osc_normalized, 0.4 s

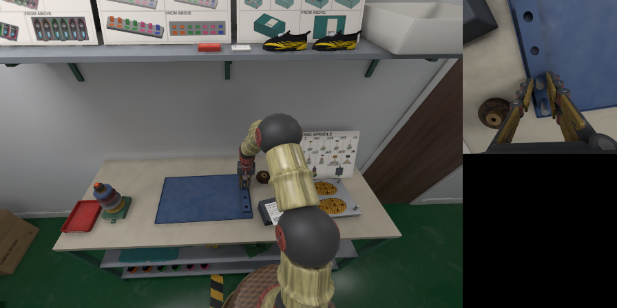R 625 -91 61, 0 0 -100, 37 93 0, 27. Base. Camera 58 166 950, 67 -21 -72, -30 -95 0

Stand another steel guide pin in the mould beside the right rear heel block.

[-0.005, 0.004, -0.011, 0.000, 0.000, 0.000, 0.86, 0.000, 0.000, 0.000]
